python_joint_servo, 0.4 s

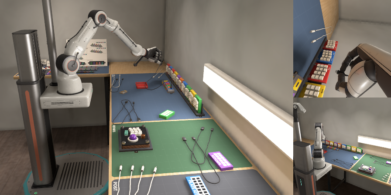R joints -36 35 97 8 -27 -57, 747 459 172, 86 -5 -51, 14 98 14, 0, tips 26 54 155, 28 80 157, 9 64 89, -15 62 79, -31 59 72. Torso joints 498. Base. Camera 353 -1647 659, 11 93 -35, 99 -12 1
arm.servo_j([-0.632, 0.618, 1.690, 0.144, -0.476, -1.003])
arm.gripper.move(0.000)
arm.move_thumb(0.026, 0.054, 0.155)
arm.move_index(0.028, 0.080, 0.157)
arm.move_middle(0.009, 0.064, 0.089)
arm.move_ring(-0.015, 0.062, 0.079)
arm.move_little(-0.031, 0.059, 0.072)
torso.move(0.498)
base.move(0.000, 0.000, 0.000)

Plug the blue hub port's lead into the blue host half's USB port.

arm.servo_j([-0.697, 0.874, 1.374, 0.252, -0.591, -1.223])
arm.move_thumb(0.027, 0.070, 0.147)
arm.move_index(0.029, 0.065, 0.148)
arm.move_ring(-0.014, 0.061, 0.079)
arm.move_little(-0.030, 0.059, 0.072)
